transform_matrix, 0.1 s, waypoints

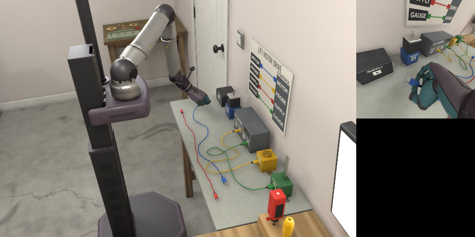R 469 244 63, 33 25 -91, 59 -81 0, 5, tips 19 33 106, 18 60 108, 6 46 62, -10 43 56, -22 42 50. Base. Camera 83 -1287 1044, 12 82 -56, 98 -19 -7
matrix: 0.735 0.591 0.333 0.469 0.535 -0.807 0.250 0.244 0.416 -0.005 -0.909 0.063; gripper: 0.005; thumb: 0.019 0.033 0.106; index: 0.018 0.060 0.108; middle: 0.006 0.046 0.062; ring: -0.010 0.043 0.056; little: -0.022 0.042 0.050
base: 0.000 0.000 0.000

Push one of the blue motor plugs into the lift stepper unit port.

matrix: 0.808 0.459 0.369 0.482 0.416 -0.888 0.193 0.223 0.417 -0.003 -0.909 0.060; gripper: 0.000; thumb: 0.019 0.039 0.102; index: 0.020 0.051 0.103; middle: 0.007 0.045 0.063; little: -0.022 0.042 0.051
